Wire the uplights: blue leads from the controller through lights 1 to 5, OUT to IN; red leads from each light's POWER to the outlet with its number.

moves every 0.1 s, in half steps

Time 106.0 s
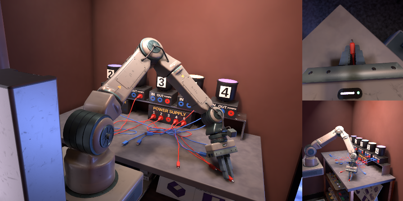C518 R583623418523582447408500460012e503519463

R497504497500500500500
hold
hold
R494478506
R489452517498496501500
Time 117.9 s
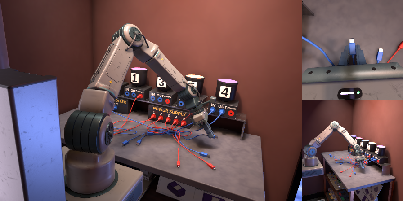C518 R579608474556582486475500403015e481505460

R428466494498448501500
R431474497501446502500
R432478506501446502500
R434478518500446500500
R438478533500446500500
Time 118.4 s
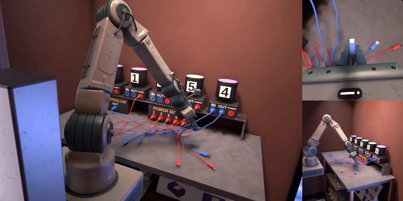C518 R560600475556582515526500404015e473488441

R446478545501446502500
R455480552501448502500
R462482559501450502500
R469484562501452502500
R475484560501458502500
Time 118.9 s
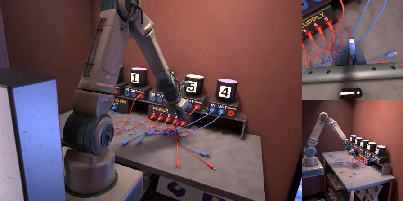C518 R548595490542582539568500427015e483482425

R478484563500460500500
R477484577500458500500
R479484584501460502500
R494486577503472501500
R503492561503486501500
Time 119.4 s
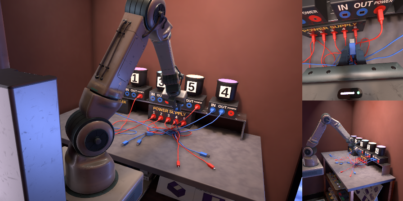C518 R544590509527582551589499455015e501485419

R502498535501494502500
hold
hold
hold
hold
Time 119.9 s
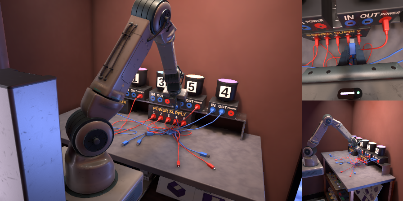C518 R545590514525582552590500457015e504487420

R501500502
R504500518
R510500533
R515500535e505512526
R515498531502500499500e506512523
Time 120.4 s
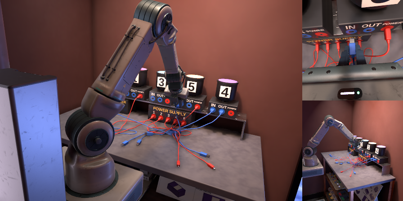C518 R547590520524582552590500457015e505490424

R512498528
R511500524
R509500520
R509498518
hold
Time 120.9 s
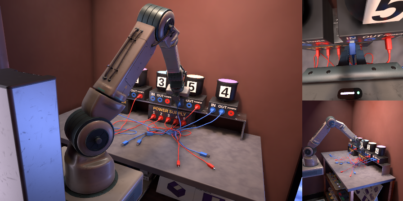C518 R549590525524582552590500457015e508492428

R503502509
hold
hold
R503502509
R505502513
R509502518504500499500
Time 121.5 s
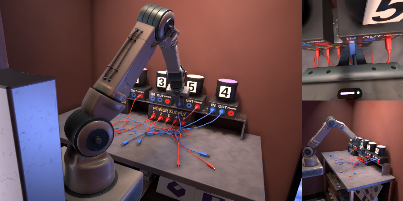C518 R549590525524582551590500457015e508493428

R510502522506500498500
R511502524508500497500
R511502524504500499500
R510500522496500501500
hold
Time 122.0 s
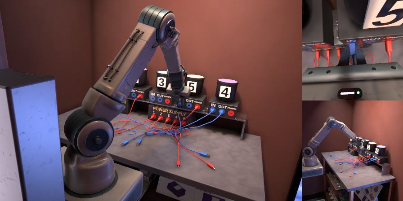C518 R550590526524583550590500457015e509494429

hold
hold
R503502509506500498500
R501502504
R500502500506500498500
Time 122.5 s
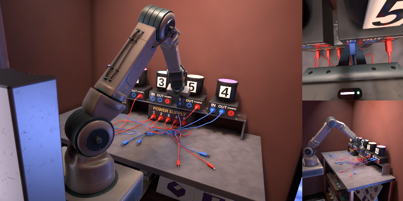C518 R550590526524582551590500457015e508493428

R497502499
R497502497
hold
hold
R497500499498500501515
hold
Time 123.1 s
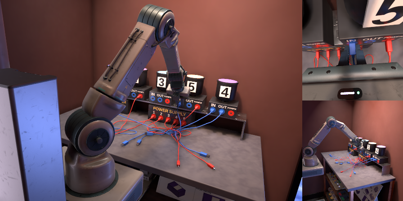C518 R550590526525582552590500457020e508493428

hold
R499500498
R497490491
R492470477500502500500
R493458456500512500500
